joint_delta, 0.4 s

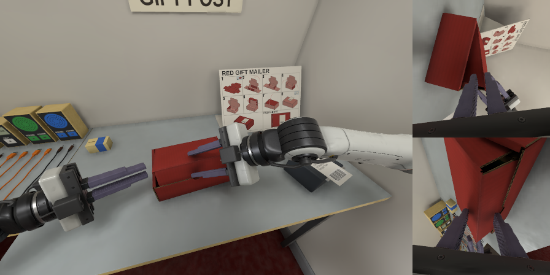R joints 76 55 -75 138 -115 50 -21, 408 -18 122, 40 68 -61, -79 -7 -60, 50. L joints -6 83 -16 133 -20 16 -165, 402 127 124, 46 -87 -18, 37 1 93, 15. Torso joints 254. Base. Head -9 40. Camera 154 -13 432, 76 -11 -64, -15 -99 0

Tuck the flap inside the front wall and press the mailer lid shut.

R500499500500499501501499 L165508831503567533439500 B500500500
